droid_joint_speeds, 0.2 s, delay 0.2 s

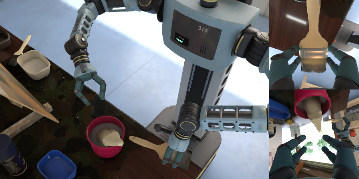R joints 35 72 -42 116 -64 37 53, 499 -155 234, 41 80 -43, -84 52 16, 42, tips 19 -29 131, 19 29 131, -19 29 131, -19 -29 131. L joints 102 50 -116 117 -93 65 -95, 432 161 115, 8 -9 -99, -94 -34 -4, 70, tips 19 42 131, 19 -44 131, -19 -43 131, -19 41 131. Torso joints 657. Camera 870 358 985, -50 -43 -75, -65 76 0

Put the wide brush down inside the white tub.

[-2.05, 0.24, 1.69, 0.17, 2.26, -0.33, -1.92, 0.61, 0.000, 0.000, 0.000, 0.000, 0.000, 0.000, 0.000, 0.000, 0.000, 0.000, 0.000, 0.000, 0.01, -0.26, 0.23, -0.02, -0.09, -0.17, 0.36, 0.51, 0.000, 0.000, 0.000, 0.000, 0.000, 0.000, 0.000, 0.000, 0.000, 0.000, 0.000, 0.000, 0.000]
